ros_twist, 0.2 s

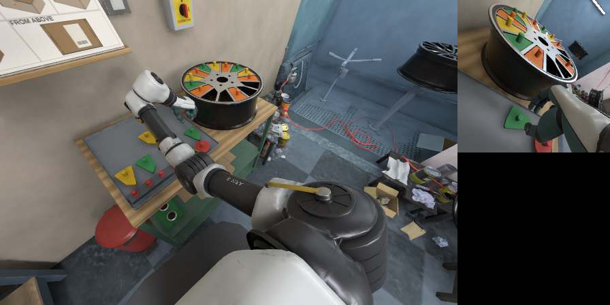R 611 -265 910, 0 0 -100, 6 -100 0, 27, tips 15 26 124, 24 67 125, 6 68 125, -10 40 66, -22 39 59. Base. Head -40 49. Camera 95 -52 1371, 44 -42 -80, -63 -77 6

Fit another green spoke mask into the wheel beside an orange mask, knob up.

twist: {linear: {x: -0.004, y: -0.036, z: -0.125}, angular: {x: 0.00, y: 0.01, z: -0.50}}
gripper: {position: 0.026}
thumb: {thumb_x: 0.000, thumb_y: 0.000, thumb_z: 0.000}
index: {index_x: 0.000, index_y: 0.000, index_z: 0.000}
middle: {middle_x: 0.000, middle_y: 0.000, middle_z: 0.000}
ring: {ring_x: 0.000, ring_y: 0.000, ring_z: 0.000}
little: {little_x: 0.000, little_y: 0.000, little_z: 0.000}
cmd_vel: {linear: {x: 0.000, y: 0.000}, angular: {z: 0.00}}
head: {pan: 0.00, tilt: 0.00}
